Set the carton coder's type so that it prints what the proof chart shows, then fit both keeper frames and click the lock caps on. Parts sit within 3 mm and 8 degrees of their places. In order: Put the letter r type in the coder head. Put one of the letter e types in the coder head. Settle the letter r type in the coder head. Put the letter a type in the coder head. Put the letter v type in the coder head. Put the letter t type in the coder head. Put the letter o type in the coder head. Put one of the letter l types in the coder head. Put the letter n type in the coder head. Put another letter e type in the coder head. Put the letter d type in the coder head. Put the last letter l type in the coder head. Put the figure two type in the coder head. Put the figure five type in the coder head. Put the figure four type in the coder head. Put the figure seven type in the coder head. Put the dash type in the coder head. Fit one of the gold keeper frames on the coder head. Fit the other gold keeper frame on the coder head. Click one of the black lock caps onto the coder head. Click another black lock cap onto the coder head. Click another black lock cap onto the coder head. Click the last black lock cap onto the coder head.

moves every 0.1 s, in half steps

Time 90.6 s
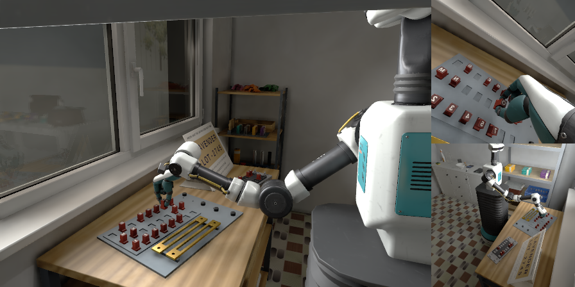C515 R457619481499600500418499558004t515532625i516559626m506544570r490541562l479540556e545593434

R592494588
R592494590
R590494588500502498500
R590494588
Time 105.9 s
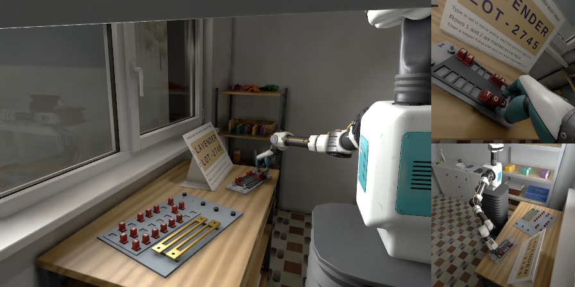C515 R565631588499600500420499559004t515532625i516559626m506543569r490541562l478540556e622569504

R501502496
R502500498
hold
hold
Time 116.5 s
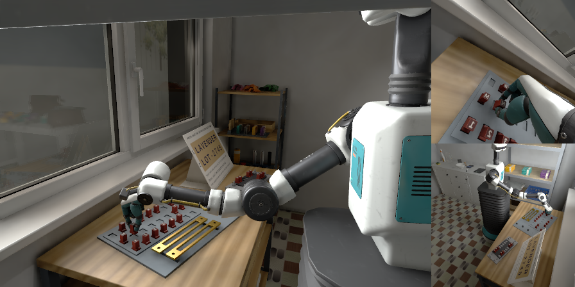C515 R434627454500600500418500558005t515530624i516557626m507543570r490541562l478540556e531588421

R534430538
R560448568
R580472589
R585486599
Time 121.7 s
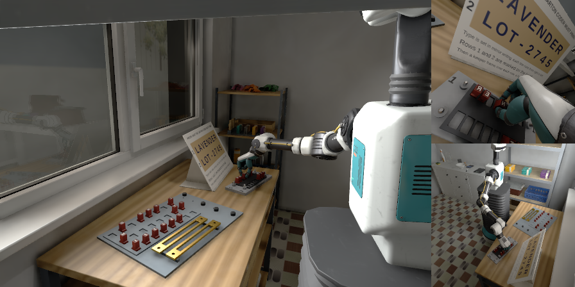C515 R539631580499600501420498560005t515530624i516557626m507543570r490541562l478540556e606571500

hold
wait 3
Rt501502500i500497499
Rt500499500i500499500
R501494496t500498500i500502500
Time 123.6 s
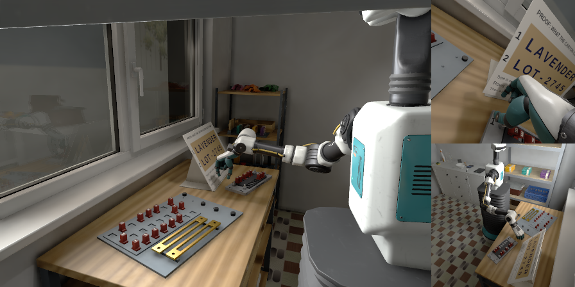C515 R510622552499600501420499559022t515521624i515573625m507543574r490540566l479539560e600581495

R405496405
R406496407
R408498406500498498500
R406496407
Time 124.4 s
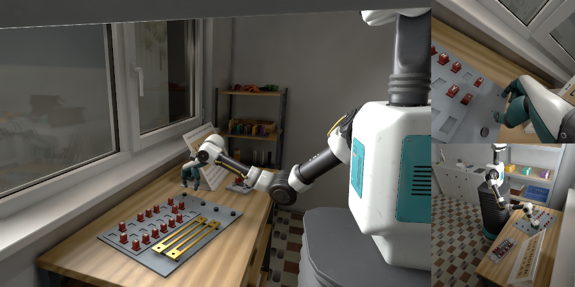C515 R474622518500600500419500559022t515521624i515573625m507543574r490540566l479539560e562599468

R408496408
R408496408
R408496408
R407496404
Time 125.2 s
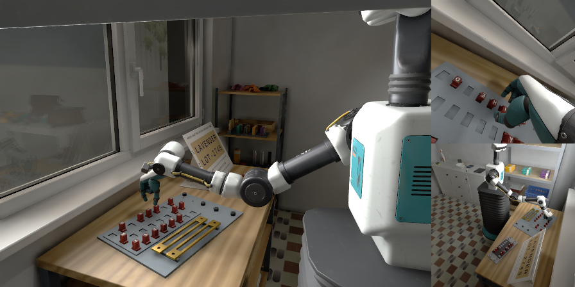C515 R441622486500600500419500558022t515521624i515573625m507543574r490540566l479539560e533587441

R445510443
R469516468
R488518486
R499516496
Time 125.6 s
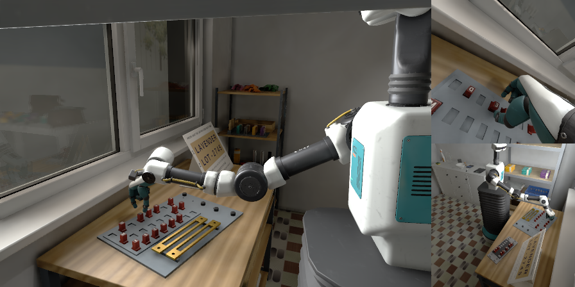C515 R433625479500600500419500558022t515521624i515573625m507543574r490540566l479539560e528581437

R502510498
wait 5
R502496500
hold
R502496500
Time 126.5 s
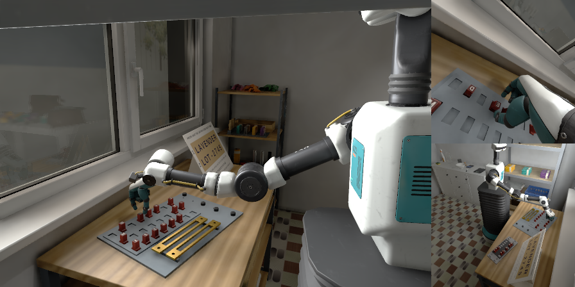C515 R433627479500600500419500558022t515521624i515573625m507543574r490540566l479539560e528581437

hold
hold
R502516500500498500500t500504500i500496500
R502532500
R502538500t500504500i500496500
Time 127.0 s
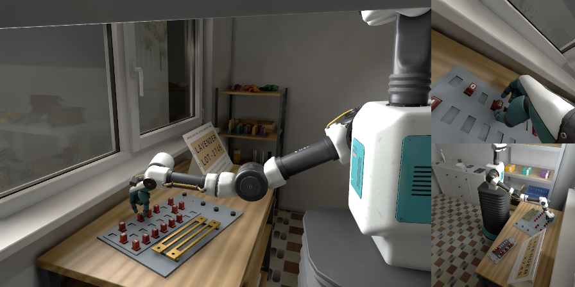C515 R433631479500600500418500557017t515524624i515570625m507543574r490540566l479539560e528581437

R502524498t500504500i500495500
R502510498
Rt500504500i500495500
Rt500504500i500495500
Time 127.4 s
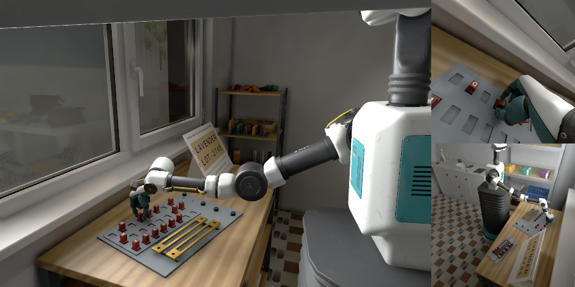C515 R433634479500600500418500557011t515528624i515565625m507543574r490540566l479539560e528581437

Ri500495500
Rt500504500i501495500
Rt500504500i501495500
Ri501495500
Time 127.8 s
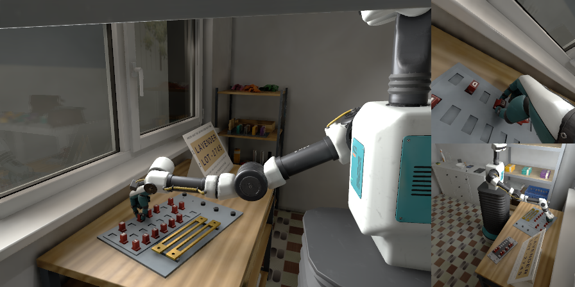C515 R433634479500600500418500557005t515532625i516560626m507543574r490540566l479539560e528581437

Rt500502499i500497499r500500499l500500499
Rt500503499i500497498m500500498r500500498l500500498
R504490497m500500497r500500497l500500497
R502478498t500505499i500496499r500500497
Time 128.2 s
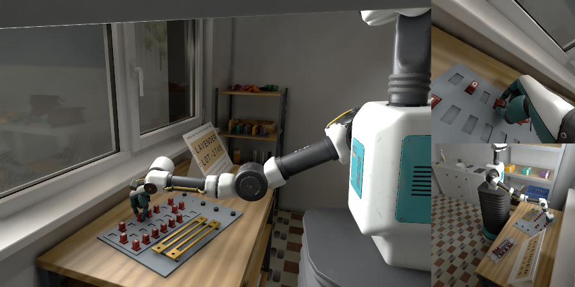C515 R433633479500600500418500557005t515531624i516559625m507543573r490540564l478539558e528581437

R504456499m500500497
R507434503
R525426521
R553438547
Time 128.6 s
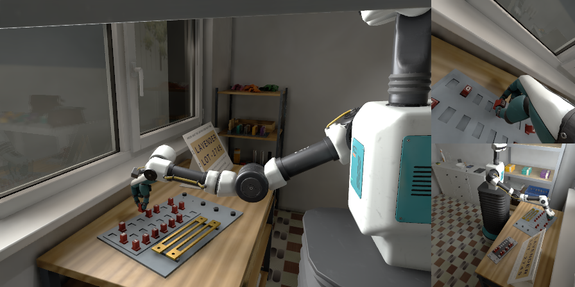C515 R435622482500600500418500557004t515532624i516560626m507544570r490540562l478539557e529582438

R579462571r500501499l501501499
R591478586
R596490589
R596494589
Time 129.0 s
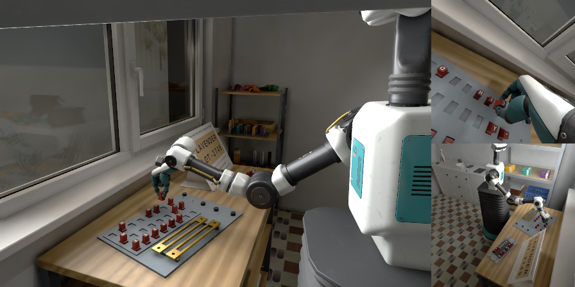C515 R452619497500600500418500557004t515532624i516559626m507544570r490541562l479540556e539592447

R596494587500502500500
R594494589
R594494587
R596494589
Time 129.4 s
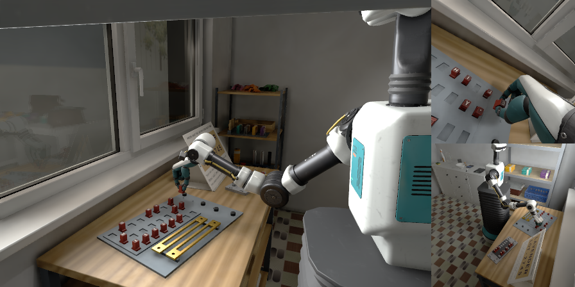C515 R469619514499600500419500558004t515532624i516559626m507544570r490541561l479540556e553598461

R596494589
R596494589
R594494587500502498500
R596494587
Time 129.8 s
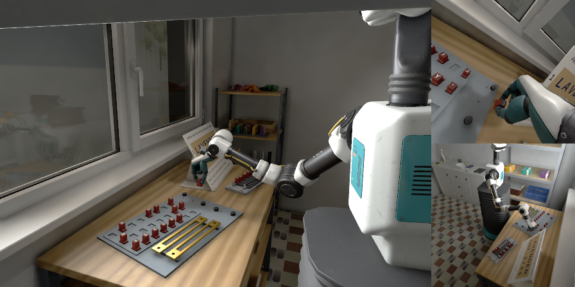C515 R487618531500600500419500558004t515532624i516559626m507544570r490541561l479540556e571597477

R596494589
R596492589
R596492589
R596492587500502502500
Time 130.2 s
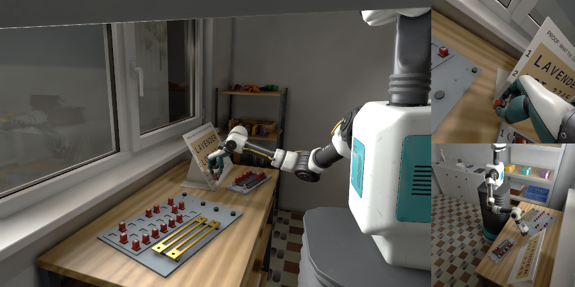C515 R505618548501600500419501559004t515532624i516559626m507544570r490541561l479540556e590587491

R596494589
R596494589
R596494589
R594492587
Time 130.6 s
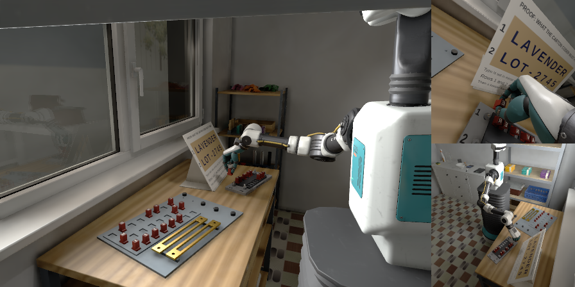C515 R522618565500600500419500559004t515532624i516559626m507544570r490541561l479540556e605572500

R594492587
R594494587
R584498575
R569504559
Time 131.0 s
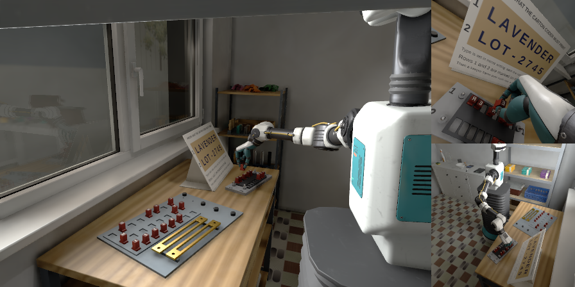C515 R539618581500600500419500559004t515532624i516559626m507544570r490541561l479540556e608562503

R546510536
R524518515
R508520501
R503514495
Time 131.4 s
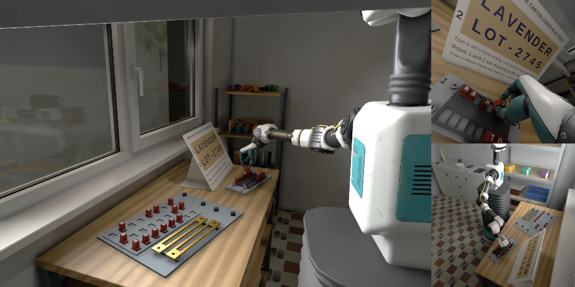C515 R543622585500600500419500559004t515532624i516559626m507544570r490541561l479540556e605565502

R501506496
hold
hold
R503496493
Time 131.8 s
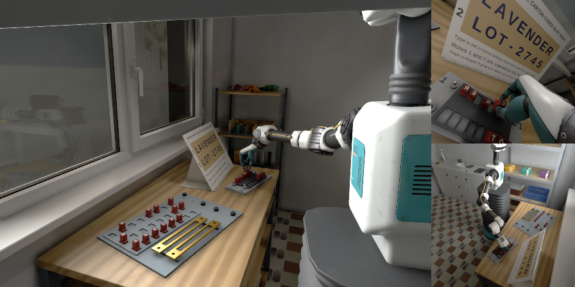C515 R543623585500600500419500559004t515532624i516559626m507544570r490541561l479540556e604566502

hold
hold
R503510495
R503524493500502502500
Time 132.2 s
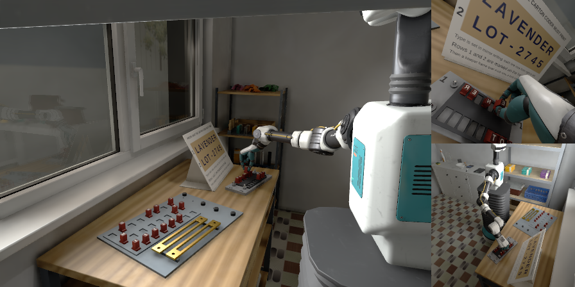C515 R543624584500600500419500559004t515532624i516559626m507544570r490541561l479540556e604566502

R503532493
R501526494
R501520494
R501514494t502504499
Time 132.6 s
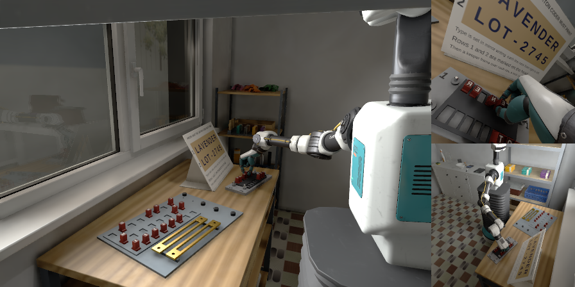C515 R543630584499600500420500560004t515532624i516559626m507544570r490541561l479540556e603570501

R501510494
R501506496
hold
R501500496
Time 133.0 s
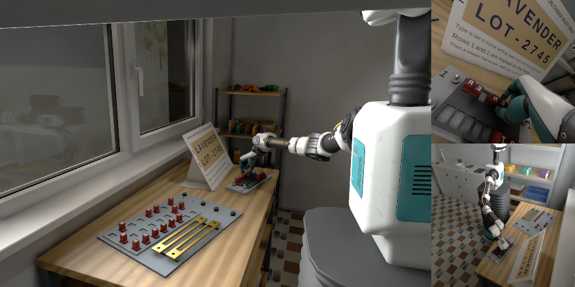C515 R543632584499600500420499560004t517532624i516559626m507544570r490541561l479540556e601571500

hold
Rt499504499
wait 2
R503496495t500502500i500498500
Rt501500500i500499500
R503494495t501498500i500502500
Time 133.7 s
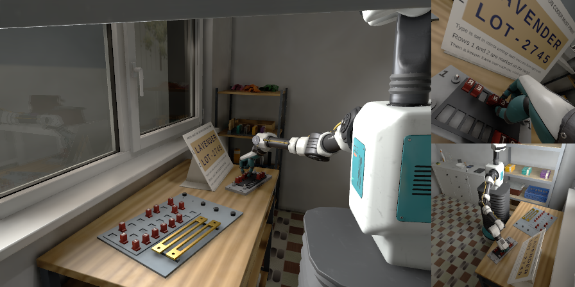C515 R543632584499600500420499560005t516531625i515560626m507543570r490541561l479540556e601571500

R501492496t500496500i499504500
R501480494t499489500i499512500m500500501r500500501l500500501
R501466492i500513500m500500502r500500502l500500502
R493450481t499494500i500509500r500499503
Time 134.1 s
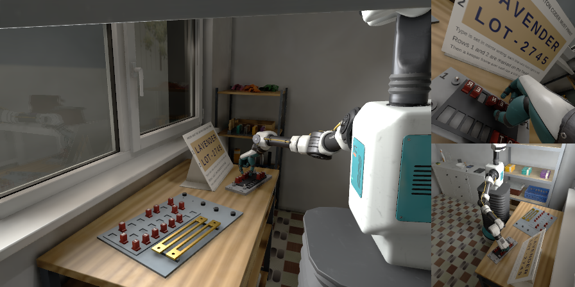C515 R543630584499600500420500560019t516523625i515569626m507543571r490541562l479540557e603570501

R479444467502502500500m499500502r500499503l500500502
R457456438502508500500m499500503
R439474414500516500500l500499501
R426490398498520500500
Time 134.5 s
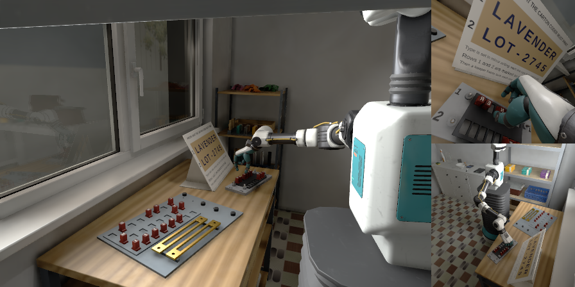C515 R534622573500600501424500565022t515521625i515573626m506543574r491540565l479540559e612562503

R422494396498524500500r500500501l500499501
R419496401498526500500
R414496407500526502500
R407496415500526502500
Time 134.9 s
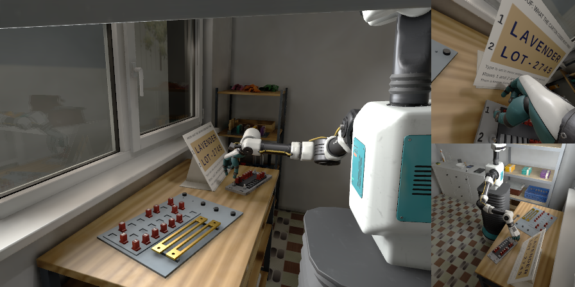C515 R519622555499600500435499576022t515521625i515573626m506543574r491540566l479539559e608575498

R399496420500526500500
R394494426500526498500
R391496433500524498500
R392496439500520498500
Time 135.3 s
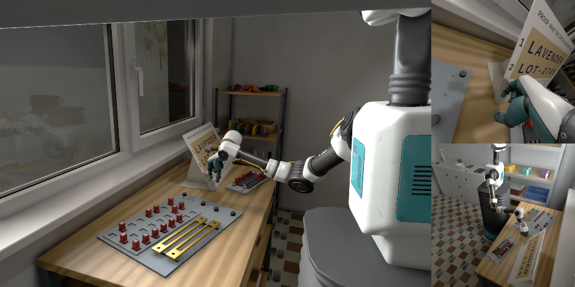C515 R499621542499600500449500586022t515521625i515573626m506543574r491540566l479539560e582595483

R395496445500516498500
R412494452
R432496463502504500500
R456496476
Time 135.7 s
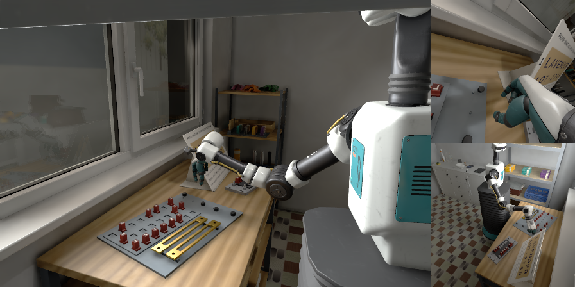C515 R482621534500600500454500589022t515521625i515573626m506543574r491540566l479539560e560596471

R471496484
hold
R495496495
hold
hold
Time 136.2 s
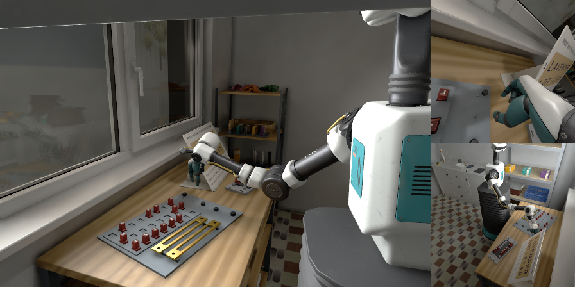C515 R480621533500600500454500589022t515521625i515573626m506543574r491540566l479539560e556595468

hold
B500500504
B500500514
B500500529
B500500545
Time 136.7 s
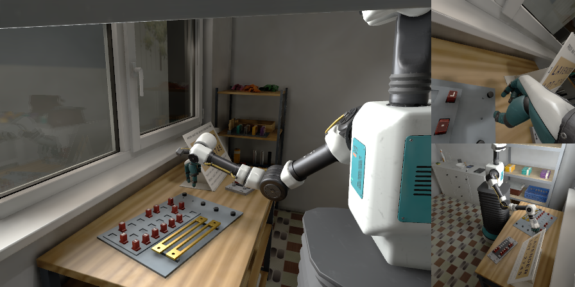C515 R474621529500600500450500587022t515521625i515573626m506543574r491540566l479539560e552595467

B500500559
B500500568
B500500573
B500501576
